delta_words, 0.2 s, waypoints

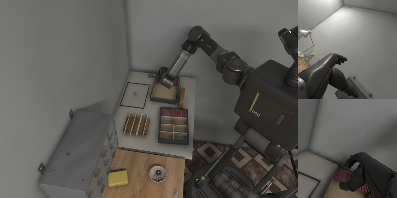R 75 990 1176, -18 86 47, 19 -44 88, 49, tips 15 8 125, 24 73 126, 7 73 126, -10 40 66, -21 39 60. L 190 595 241, -85 -16 50, 42 36 83, 96, tips 15 12 123, 21 -106 124, 4 -106 125, -13 -107 122, -28 -104 102. Camera 1075, 0 72 70, 100 0 0

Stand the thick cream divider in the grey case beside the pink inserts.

R left 12 up 2 near 33 tipnear 1 ccw 9 tipright 1 close 7t500507500i500498500m500498499r500500499l500500499 L left 1 tipaway 0
